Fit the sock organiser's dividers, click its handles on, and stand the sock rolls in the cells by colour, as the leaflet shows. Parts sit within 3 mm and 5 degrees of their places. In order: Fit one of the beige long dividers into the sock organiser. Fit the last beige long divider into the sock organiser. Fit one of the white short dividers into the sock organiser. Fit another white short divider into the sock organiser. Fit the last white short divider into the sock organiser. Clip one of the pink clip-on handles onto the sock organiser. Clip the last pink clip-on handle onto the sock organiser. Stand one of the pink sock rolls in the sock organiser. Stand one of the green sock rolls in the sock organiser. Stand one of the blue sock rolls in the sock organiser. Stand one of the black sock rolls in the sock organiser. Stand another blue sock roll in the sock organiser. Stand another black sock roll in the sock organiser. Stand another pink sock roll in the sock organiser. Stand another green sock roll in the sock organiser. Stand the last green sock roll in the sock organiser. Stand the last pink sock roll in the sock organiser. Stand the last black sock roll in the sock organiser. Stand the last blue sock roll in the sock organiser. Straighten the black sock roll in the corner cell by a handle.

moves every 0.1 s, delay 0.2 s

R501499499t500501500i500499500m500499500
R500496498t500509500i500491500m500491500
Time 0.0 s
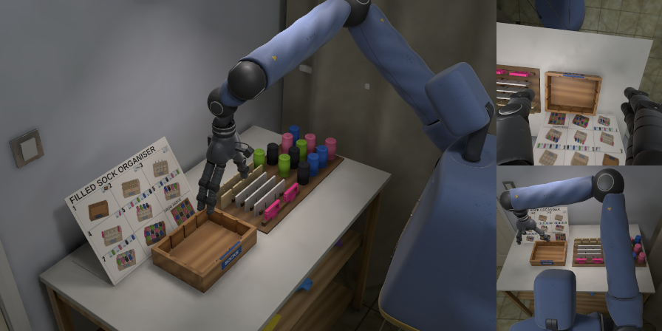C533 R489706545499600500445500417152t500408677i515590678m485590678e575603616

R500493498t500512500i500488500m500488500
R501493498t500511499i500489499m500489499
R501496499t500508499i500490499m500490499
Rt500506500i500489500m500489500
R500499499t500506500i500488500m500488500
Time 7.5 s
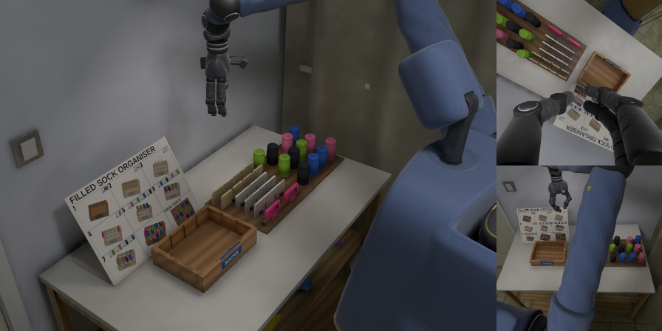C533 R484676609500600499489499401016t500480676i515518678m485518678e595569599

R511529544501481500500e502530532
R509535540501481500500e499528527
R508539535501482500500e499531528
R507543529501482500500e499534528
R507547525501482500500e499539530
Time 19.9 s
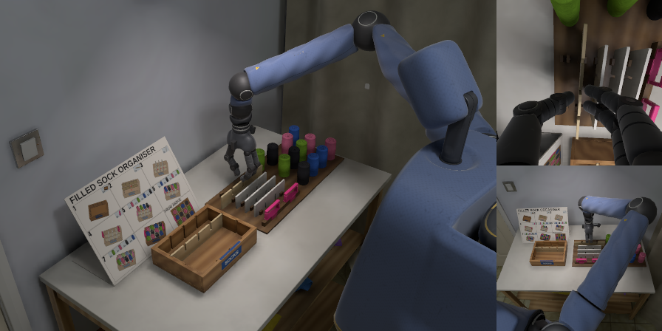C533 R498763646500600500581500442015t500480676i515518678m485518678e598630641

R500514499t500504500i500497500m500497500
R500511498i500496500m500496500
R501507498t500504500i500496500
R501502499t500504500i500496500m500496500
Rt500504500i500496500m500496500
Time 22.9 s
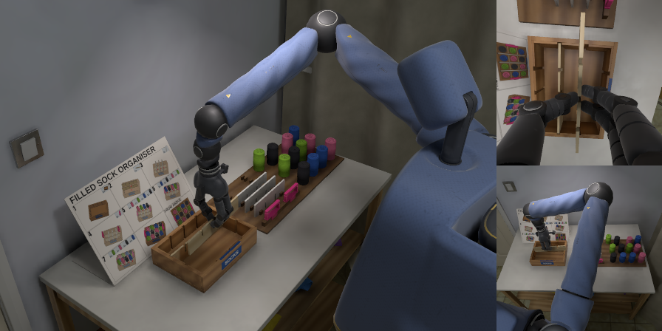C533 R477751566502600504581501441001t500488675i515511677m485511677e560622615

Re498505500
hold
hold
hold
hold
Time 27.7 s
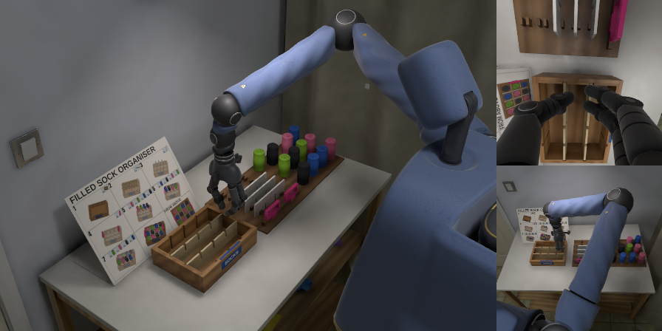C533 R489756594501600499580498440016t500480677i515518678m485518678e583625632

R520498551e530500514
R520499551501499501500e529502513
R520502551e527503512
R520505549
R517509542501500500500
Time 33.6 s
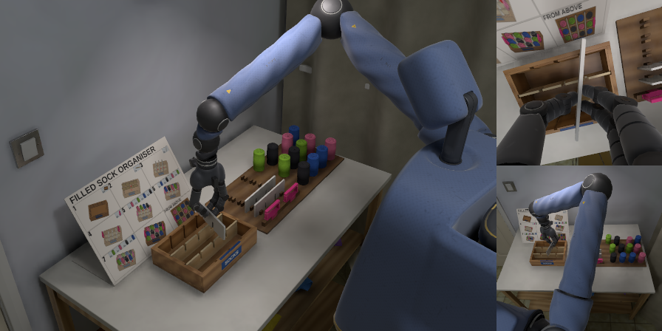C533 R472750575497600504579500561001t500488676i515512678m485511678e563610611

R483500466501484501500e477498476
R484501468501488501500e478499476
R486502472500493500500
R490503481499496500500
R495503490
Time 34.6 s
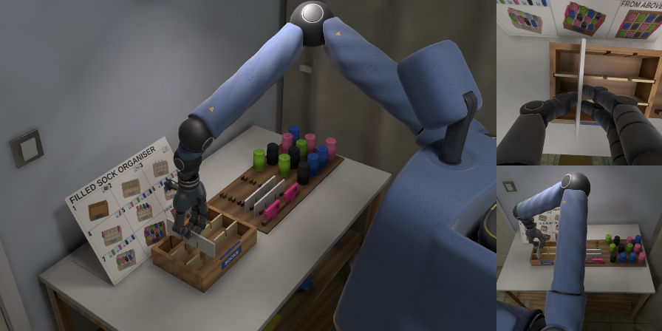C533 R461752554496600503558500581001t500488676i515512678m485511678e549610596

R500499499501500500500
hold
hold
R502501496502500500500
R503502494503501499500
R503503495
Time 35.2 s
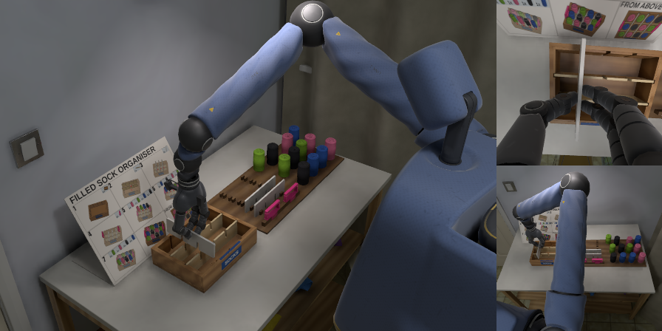C533 R462752554496600504558499581001t500488676i515512678m485511678e548609596

R501504498
R500507499
R500508499
R502506498
R503502497
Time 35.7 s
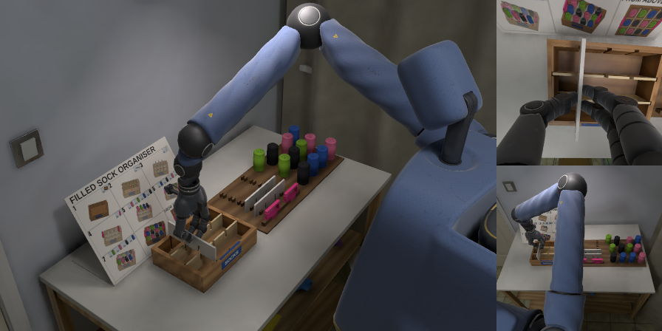C533 R462755553497600506559497581001t500488676i515512678m485511678e546611594

R502503497
R500506498500500499500
R499510499499500498500
R498513500498500497500
R499516500498500497500
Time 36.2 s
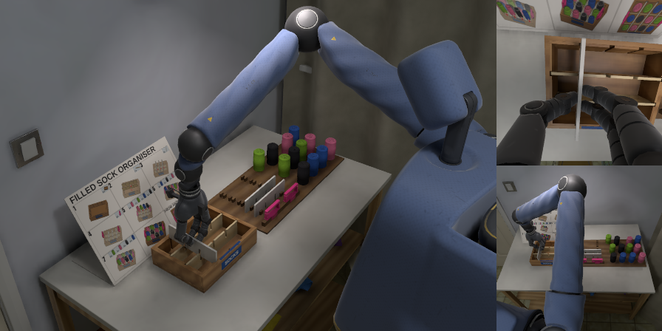C533 R462758553497600506559497581001t500488676i515511678m485511678e545613594

R499517500498500498500
R499516500
R500515499
R500511499
R500506499
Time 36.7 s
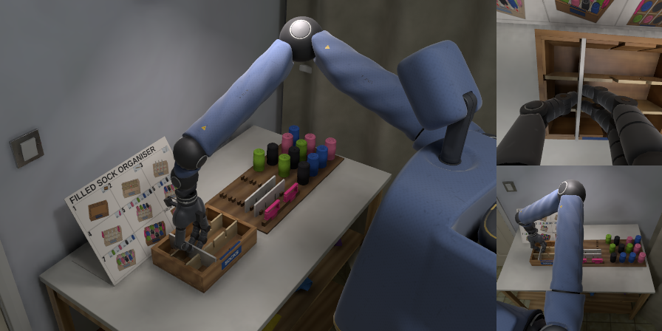C533 R462767553501600503559497581001t500488676i515512678m485511678e542620595

hold
hold
Rt500510496i500492497m500491497
Rt500503499i500497499m500497499
R500498499t500499500i500501500m500501500
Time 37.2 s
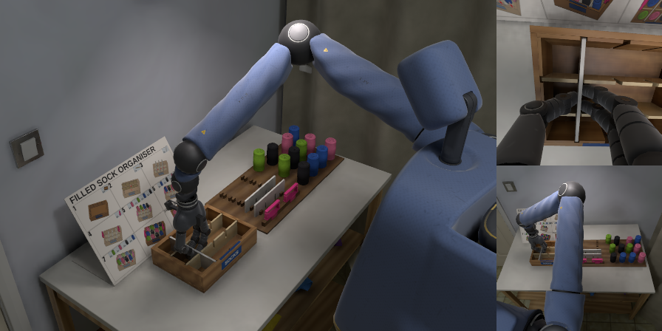C533 R462770553501600503559497581001t500488676i515512678m485512678e541622595

R500497499t500498500i500502500m500502500
R500492498t500497500i500503500m500503500
R501485499t500496500i500504500m500504500
R505476506t500495500i500504500m500504500
R510472514500503500500
R516479524500509500500i500502500m500502500e521487517
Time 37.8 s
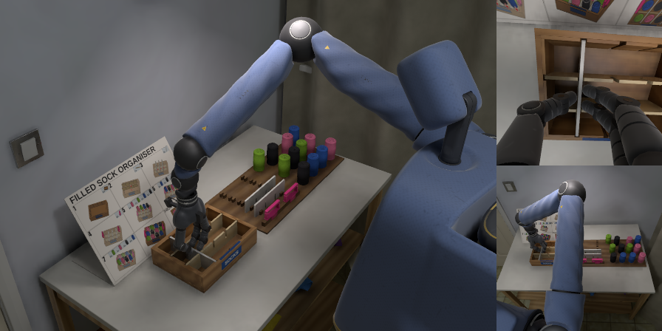C533 R462766553501600503559497581010t500483677i515516678m485516678e542620595

R521490531500514500500t500499500
R522496533500518500500
R521498531500519500500
R520499528500519500500
R520499528500519500500
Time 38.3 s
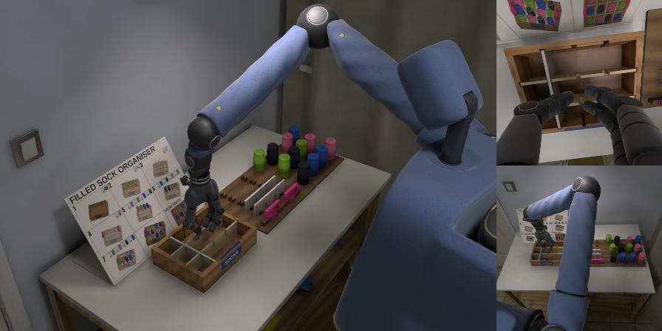C533 R471758568501600502575498566015t500480677i515518678m485518678e554614605

R520499528500518499500
R520499529500518499500e521504519
R519499528501519500500
R519499528501519500500
R520499528500519500500
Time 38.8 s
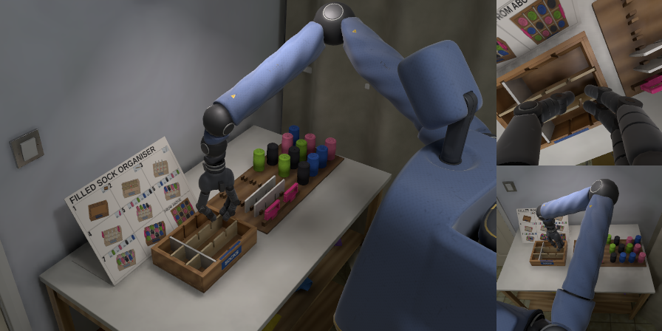C533 R482759583501600501593498537015t500480677i515518678m485518678e567617618

R520499529500519500500
R520499529500518500500
R519498528500518500500
R519498528500519500500e525505515
R520498528501519500500
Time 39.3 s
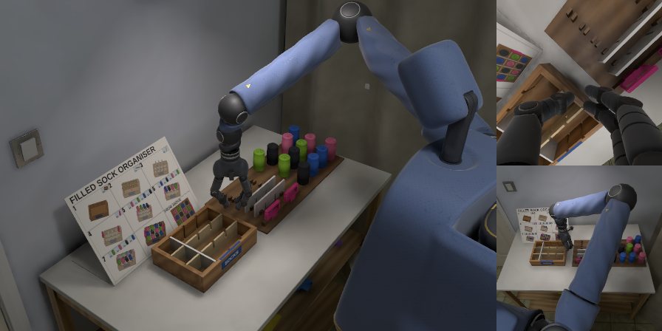C533 R492759599501600501600499504015t500480677i515518678m485518678e581619629

R520499528501518500500
R520499528500518500500
R519499528500519500500
R519499528500518500500
R519500528501518500500e523506511
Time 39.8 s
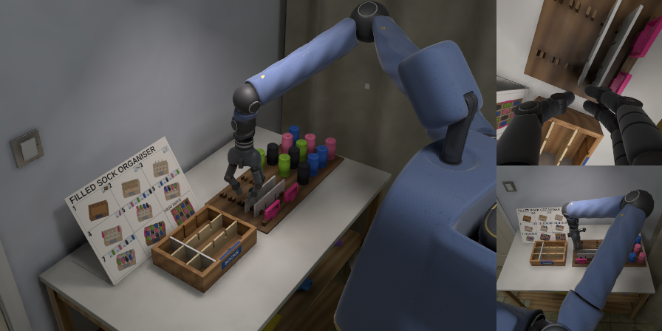C533 R503759615500600500596500470015t500480677i515518678m485518678e595622637

R520501528501518500500e523506510
R518503527500514500500e521507509
R517506524500509500500
R512507517
R507507508501502500500
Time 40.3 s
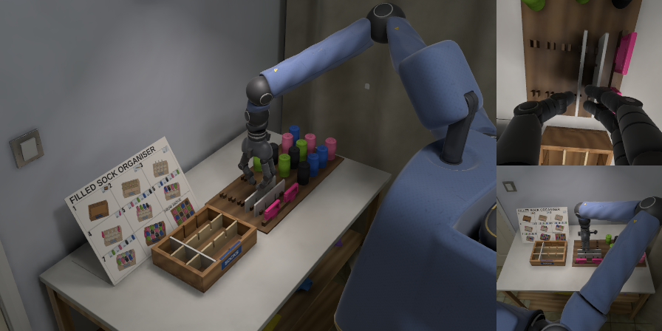C533 R513760630500600500583500444015t500480677i515518678m485518678e608625642

R502504502
hold
hold
hold
hold
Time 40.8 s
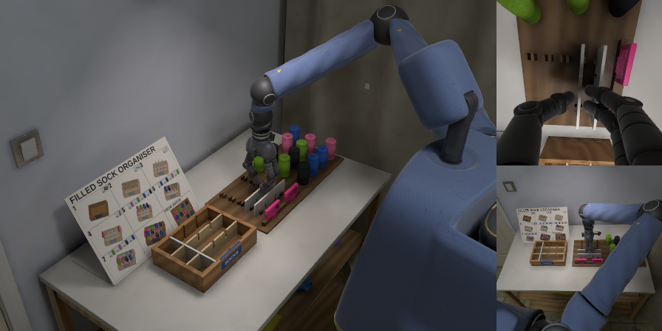C533 R515763634500600500581500442015t500480677i515518678m485518678e612627644

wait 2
R500504498
R501510498
R501515498
R500514499499500500500t500504500i500496500m500495500
R500511499t500505500i500495500
R500507499500500500500t500505500i500495500m500494500
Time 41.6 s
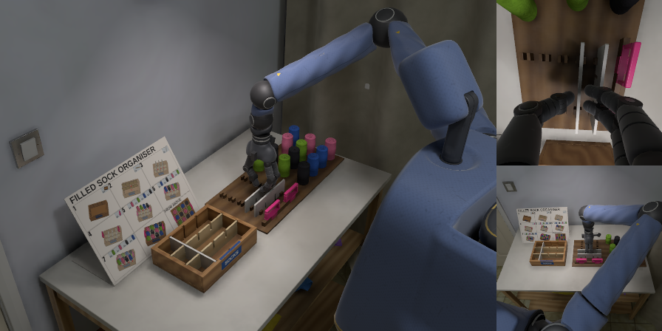C533 R515768634500600500581500442015t500481677i515518678m485518678e611631645

Rt500505500i500495500m500494500
Rt500505500i500495500m500494500
Rt500500499i500495500m500499500
Rt500504498i500498499m500496498
R500497499t500509496i500494497m500492496
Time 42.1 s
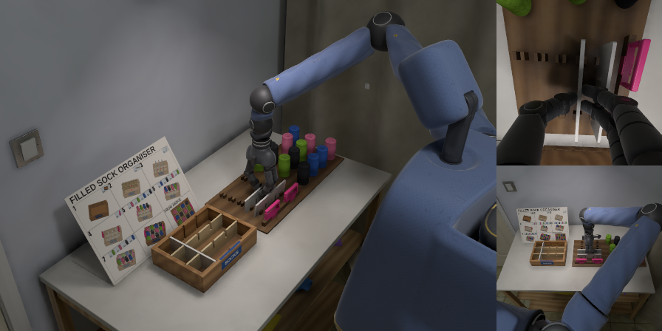C533 R515771634500600500581500442003t500486677i515512679m485512679e610632645

R500488499t500515493i500491495m500489495
R499477498500499500500t500515493i500490495m500489495
R496465492500496500500e499479493
R491460485501491500500m500489495
R487466479501486500500
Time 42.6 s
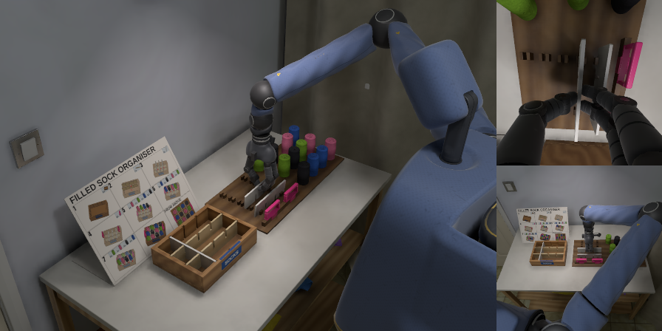C533 R515763633500600500583500444001t500487676i515511678m485510678e612627644

R485477476500482499500
R483486474500481499500
R482490473501481500500
R482493472501480500500e478491489
R482494471500480500500e477492488
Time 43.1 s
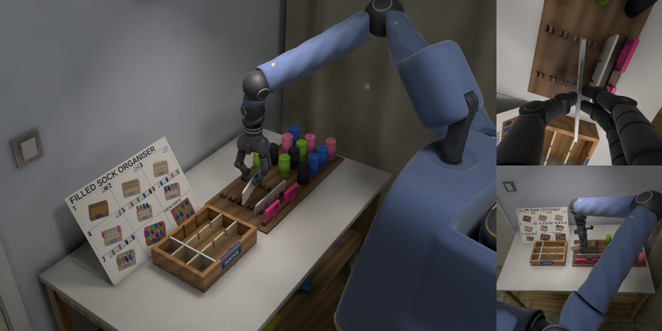C533 R508752622500600501595500468001t500487676i515511678m485510678e606619639

R482496471500481500500e477494488
R482498471500481501500e478496489
R482498472500481501500
R482498472501481501500
R482498471501480500500
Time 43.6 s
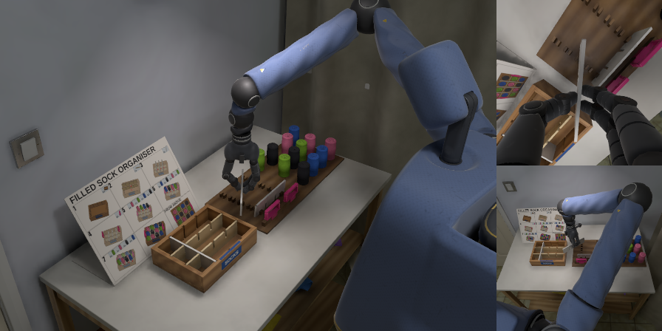C533 R498750608499600502600501503001t500487676i515511678m485510678e594614633

R481498471501480500500
R481499471500481501500
R482499472500481501500
R482499472500481500500e476496483
R482498471501480500500
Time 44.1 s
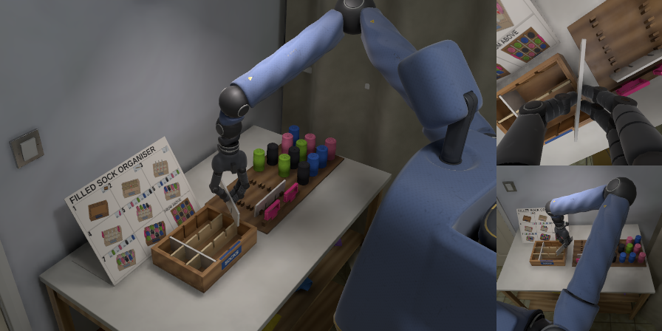C533 R488750593498600503593501537001t500487676i515511678m485510678e581611625

R482499471501480501500
R482499471500481501500
R482499472500481501500
R482499472501482500500
R482501472501485500500
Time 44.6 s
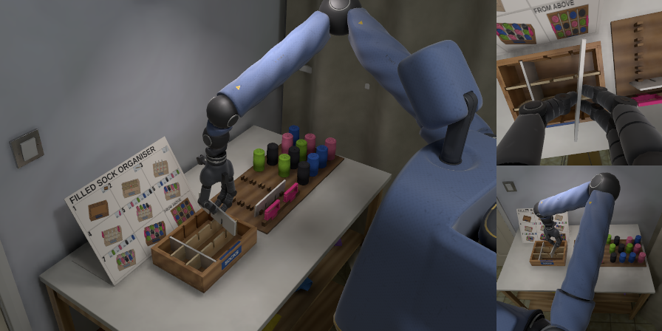C533 R479750579497600503574501567001t500487676i515511678m485510678e569609616

R483502473500489500500e479501482
R488503479
R493503487500498501500
R497502494
hold
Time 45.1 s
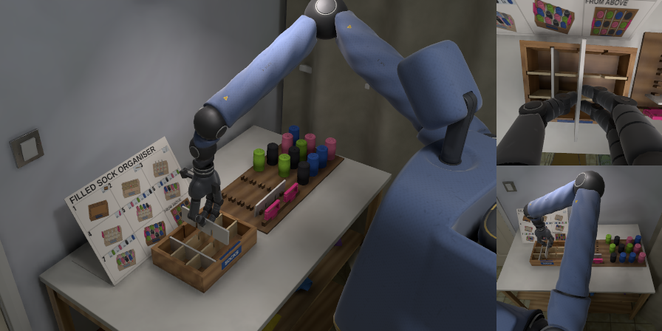C533 R471752567496600503559500581001t500487676i515511678m485510678e559608606

hold
hold
hold
hold
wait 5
R501501498502500498500
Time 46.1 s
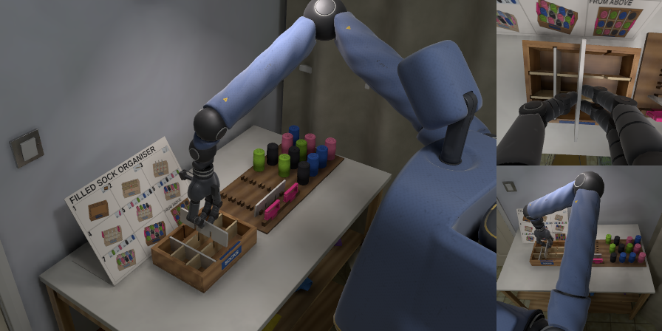C533 R470752566496600503558500581001t500487676i515511678m485510678e558609606

R503503498503499497500
R502504498503499498500
R501504499
R500507499
R500508499
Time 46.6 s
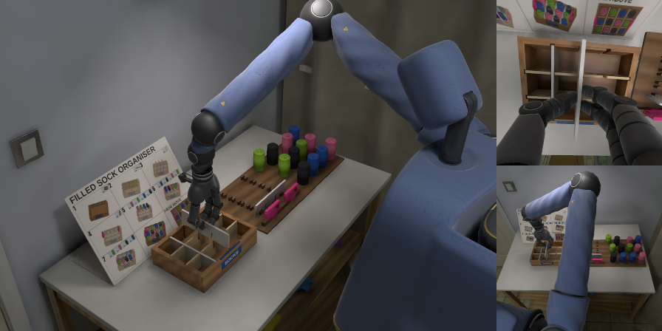C533 R471754566498600506558496582001t500487676i515511678m485510678e556609603

R501506498
R502502497
R502503497500500500500
R501506498
R499511499499500498500
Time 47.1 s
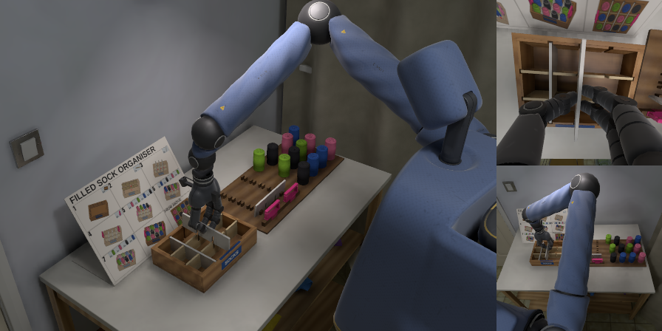C533 R472757566498600506558496582001t500487676i515511678m485510678e554611604

R498513500498500497500
R498515500498500497500
R499516500498500498500
R499516499
R500515499
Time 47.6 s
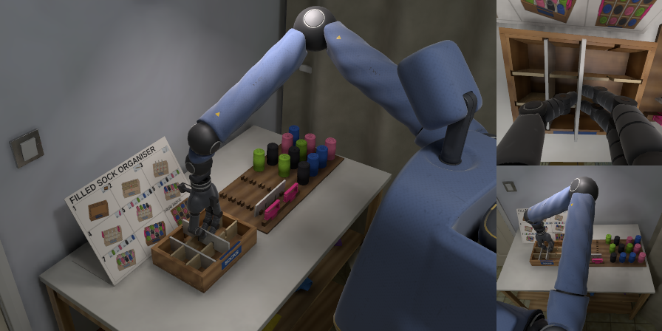C533 R471764566502600503558496582001t500488676i515511678m485510678e552616604

R500511498
R500506498
R500502499
R500500499
hold
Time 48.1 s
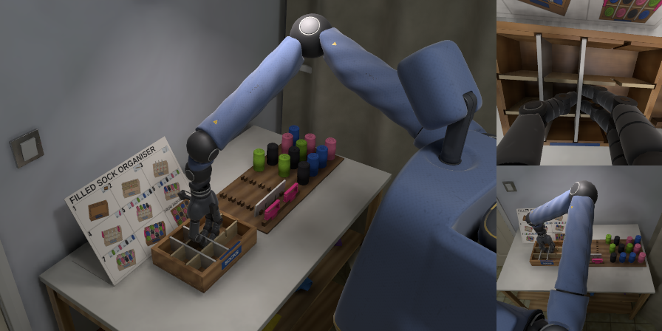C533 R471770566502600503558496582001t500488676i515511677m485510678e550621605

hold
Rt500507498i500495498m500494498
R500499499t500499500i500499500m500499500
R500498499t500498500i500501500m500501500
R500497499t500498500i500503500m500503500
R500492498t500497500i500504500m500504500
R500484499t500495500i500505500m500506500
R503474503500501500500t500496500i500504500m500505500
R508469508500504500500i500503500e515480504
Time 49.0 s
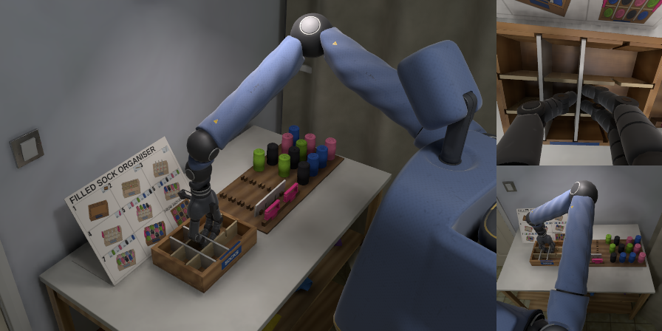C533 R471769566502600503558497582007t500484676i515514678m485513678e550620605

R515474516500510500500
R520484522500515500500
R522493524500517500500
R520496523500518500500
R519498522500519500500
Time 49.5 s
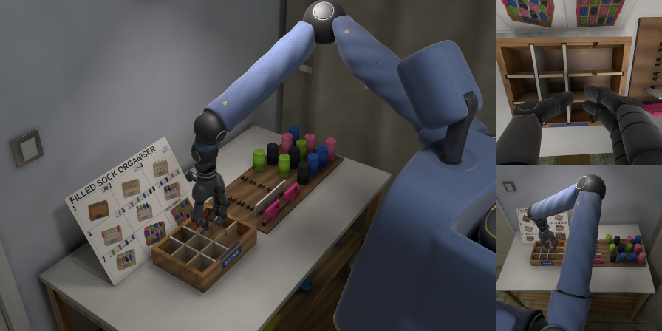C533 R477757573502600502568497574015t500480676i515518678m485518678e560612610

R520498522500519499500
R520499522501518499500
R520499521501518500500
R520499521500519500500e523504517
R520498523500519500500
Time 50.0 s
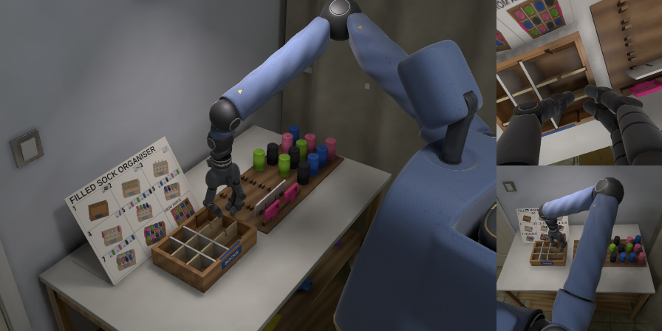C533 R487756585502600502588497547015t500480676i515518678m485518678e572614621

R519498523501519500500
R520499521501518500500
R520499521500518500500
R520499522500519500500
R520499522500519500500
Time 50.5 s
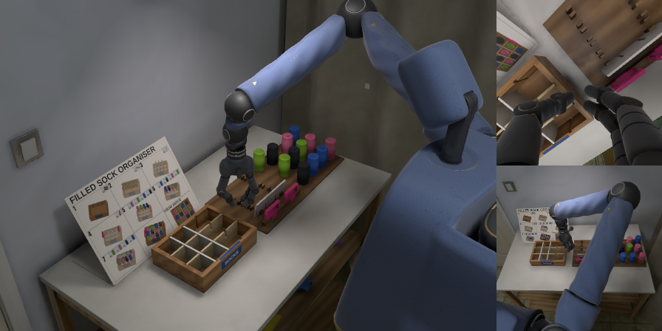C533 R497756598502600501599498515015t500480676i515518678m485518678e585616630

R519499521501518500500e523505512
R519499521501518500500e524503511
R519499521500518500500
R520500522500518500500
R520501523500519500500
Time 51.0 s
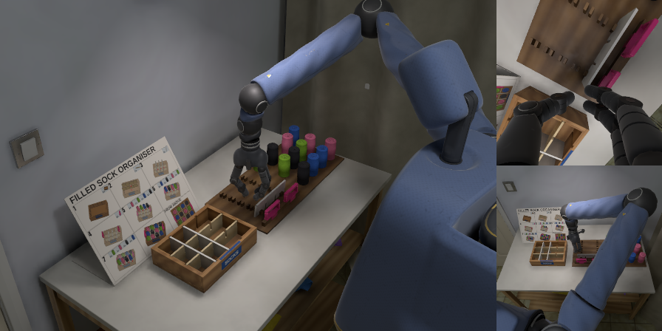C533 R508756610501600500598499481015t500480676i515518678m485518678e599619637

R520502523501519500500
R520504522501518500500
R519508520501514500500e521509509
R517510518500510500500e517509507
R511511511500505500500
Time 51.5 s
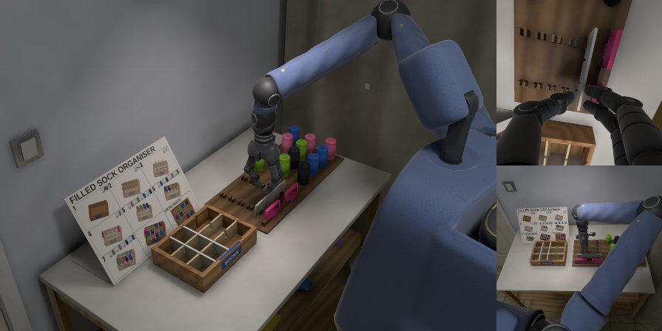C533 R518758622501600500587500450015t500480676i515518678m485518678e613623643

R505509505500502500500
R502505500
hold
hold
R500498499
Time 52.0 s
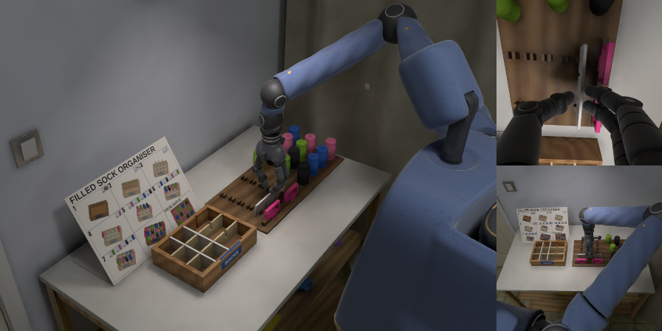C533 R523763628500600499581499442015t500480676i515518678m485518678e618626645

hold
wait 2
R501503498
R502509497
R503513497
R502514498t500504500i500496500m500495500
